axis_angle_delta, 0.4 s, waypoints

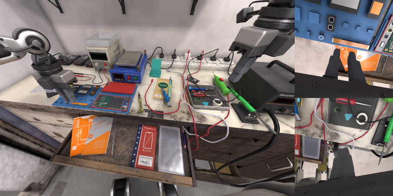R 330 -300 271, 0 0 -100, 17 -98 0, 0. L 444 265 143, -9 2 -100, -27 -96 0, 16. Base. Head -8 45. Camera 120 -11 431, 70 -10 -71, -14 -99 0

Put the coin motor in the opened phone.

right position: 0.0 0.0 0.0; rotation: 0.42 -0.78 -0.47 0.2; gripper: 0.0
left position: 0.9 5.0 -0.6; rotation: 0.62 0.78 -0.04 1.0
base: 0.0 0.0 0.0
head: 0.0 -0.2
